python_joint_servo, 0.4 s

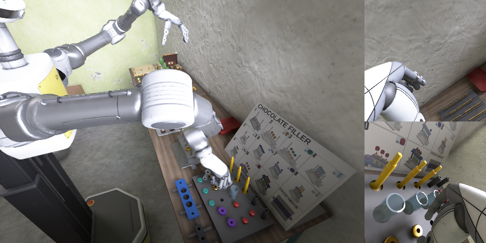R joints 95 48 -126 90 -110 65 -61, 616 -331 52, -14 -11 -98, 61 -79 0, 18, tips 16 26 122, 18 75 124, 7 47 80, -11 43 71. L joints 80 65 -42 112 73 -97 60, 656 250 472, 0 0 -100, -100 0 0, 104, tips 9 10 133, 25 -112 135, 6 -113 135, -11 -113 131. Torso joints 743. Base. Camera 371 -698 697, 24 76 -60, 94 -33 -4
right.servo_j([1.663, 0.844, -2.196, 1.564, -1.915, 1.143, -1.064])
right.gripper.move(0.018)
right.move_thumb(0.016, 0.026, 0.122)
right.move_index(0.018, 0.075, 0.124)
right.move_middle(0.007, 0.047, 0.080)
right.move_ring(-0.011, 0.043, 0.071)
left.servo_j([1.390, 1.141, -0.736, 1.963, 1.278, -1.695, 1.039])
left.gripper.move(0.104)
left.move_thumb(0.009, 0.010, 0.133)
left.move_index(0.025, -0.112, 0.135)
left.move_middle(0.006, -0.113, 0.135)
left.move_ring(-0.011, -0.113, 0.131)
torso.move(0.743)
base.move(0.000, 0.000, 0.000)

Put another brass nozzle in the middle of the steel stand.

right.servo_j([1.631, 0.816, -2.205, 1.536, -1.929, 1.123, -1.044])
right.move_thumb(0.015, 0.027, 0.122)
right.move_ring(-0.011, 0.044, 0.070)
left.servo_j([1.385, 1.142, -0.736, 1.967, 1.276, -1.692, 1.041])
torso.move(0.745)
